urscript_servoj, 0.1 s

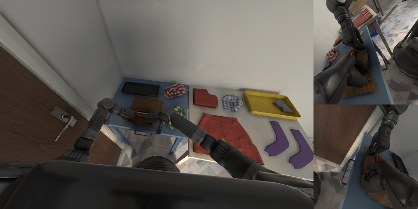R joints 28 12 -60 84 43 -53 -22, 369 77 783, 1 2 -100, 30 95 3, 0, tips 15 44 121, 23 55 123, 4 53 122, -10 43 56, -22 41 51. L joints 10 24 -8 84 62 -84 -80, 385 227 783, 1 -2 -100, -12 99 -2, 0, tips 16 -50 119, 23 -55 123, 6 -52 121, -10 -40 60, -21 -40 55. Torso joints 396. Base. Head 5 55. Camera 61 7 1477, 57 5 -82, 9 -100 0
servoj([0.4851, 0.2090, -1.0407, 1.4739, 0.7533, -0.9286, -0.3870]) # right
rq_move(255) # right
set_thumb([0.015, 0.044, 0.121]) # right
set_index([0.023, 0.055, 0.123]) # right
set_middle([0.004, 0.053, 0.122]) # right
set_ring([-0.010, 0.043, 0.056]) # right
set_little([-0.022, 0.041, 0.051]) # right
servoj([0.1818, 0.4144, -0.1359, 1.4678, 1.0823, -1.4672, -1.3919]) # left
rq_move(255) # left
set_thumb([0.016, -0.050, 0.119]) # left
set_index([0.023, -0.055, 0.123]) # left
set_middle([0.006, -0.052, 0.121]) # left
set_ring([-0.010, -0.040, 0.060]) # left
set_little([-0.021, -0.040, 0.055]) # left
set_torso([0.396])
set_base([0.000, 0.000, 0.0000])
set_head([0.0874, 0.9576])

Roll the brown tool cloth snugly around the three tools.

servoj([0.4844, 0.2101, -1.0409, 1.4747, 0.7526, -0.9284, -0.3870]) # right
rq_move(254) # right
set_thumb([0.019, 0.070, 0.108]) # right
set_index([0.021, 0.042, 0.118]) # right
set_middle([0.005, 0.042, 0.117]) # right
set_ring([-0.011, 0.043, 0.056]) # right
set_little([-0.021, 0.041, 0.052]) # right
servoj([0.1825, 0.4160, -0.1364, 1.4694, 1.0823, -1.4700, -1.3890]) # left
set_thumb([0.015, -0.043, 0.124]) # left
set_index([0.024, -0.056, 0.125]) # left
set_middle([0.007, -0.054, 0.125]) # left
set_ring([-0.010, -0.040, 0.066]) # left
set_little([-0.021, -0.039, 0.060]) # left
